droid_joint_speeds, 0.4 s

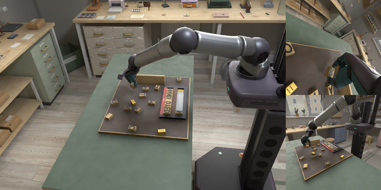R joints -25 71 -47 78 20 26 31, 656 -116 83, -19 -17 -97, 76 -65 -4, 19, tips 15 23 124, 16 68 125, 7 44 63, -10 41 57, -22 41 51. Torso joints 779. Base. Camera 336 1000 901, 18 -77 -62, -98 -18 -7

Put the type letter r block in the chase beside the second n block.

[-0.34, 0.18, -0.34, 0.04, 0.32, 1.15, 1.28, 0.96, 0.000, 0.000, 0.000, 0.000, 0.000, 0.000, 0.000, 0.000, 0.000, 0.001, 0.004, -0.002, 0.000, 0.000, 0.000, 0.001, 0.000, 0.000, 0.000]
